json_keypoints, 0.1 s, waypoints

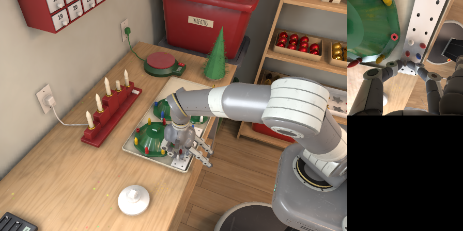R 524 43 42, 0 0 -100, -98 -21 0, 10, tips 0 -18 176, 30 125 157, 0 15 178, -30 124 157. Camera 322 626 896, 26 -65 -72, -92 -40 3
{"arm": {"points": [525.0, 43.4, 162.5, 539.2, 46.6, 42.4, 509.5, 40.1, 42.6], "thumb": [0.0, -18.4, 175.5], "index": [30.3, 124.7, 156.7], "middle": [0.0, 15.3, 178.3], "ring": [-30.3, 124.4, 157.2]}}

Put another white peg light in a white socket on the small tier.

{"arm": {"points": [525.1, 43.5, 162.6, 536.3, 45.9, 42.6, 512.7, 41.0, 42.7], "thumb": [0.0, -15.0, 175.5], "index": [30.3, 124.8, 156.6], "middle": [0.0, 11.0, 178.2], "ring": [-30.3, 123.5, 157.4]}}
